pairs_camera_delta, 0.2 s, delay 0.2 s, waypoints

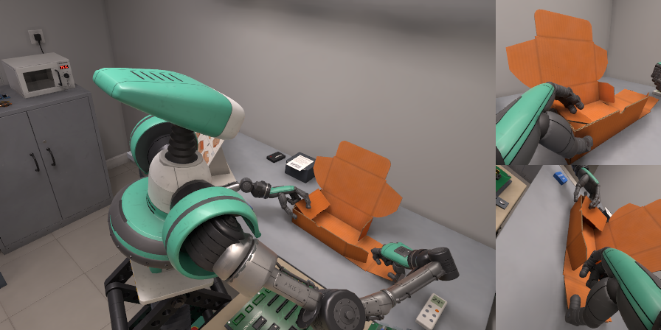R 416 322 995, 0 71 70, -49 -62 62, 18, tips 16 23 107, 17 69 108, 6 43 74, -10 40 66, -21 39 59. L 195 168 1194, 59 80 -4, -80 58 -15, 46, tips 15 -16 124, 24 -77 126, 6 -78 125, -9 -40 66, -21 -40 59. Base. Camera 843, 5 -84 -54

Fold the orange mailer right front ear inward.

R: position x=+1 y=-44 z=+31 rotation rx=-2.5 ry=-7.6 rz=-13.9 grip=-3 thumb thumb_x=+0 thumb_y=+3 thumb_z=-1 index index_x=+0 index_y=+0 index_z=+0 middle middle_x=+0 middle_y=+1 middle_z=+0 ring ring_x=+0 ring_y=+0 ring_z=+0 little little_x=+0 little_y=+0 little_z=+0 | L: position x=-1 y=+1 z=+1 rotation rx=-0.1 ry=-0.1 rz=+0.1 grip=-1 thumb thumb_x=+0 thumb_y=+0 thumb_z=+0 index index_x=+0 index_y=+0 index_z=+0 middle middle_x=-1 middle_y=+3 middle_z=+0 ring ring_x=+0 ring_y=+0 ring_z=+0 little little_x=-1 little_y=+0 little_z=+0 | base forward=+0 left=+0 turn_left=+0.0
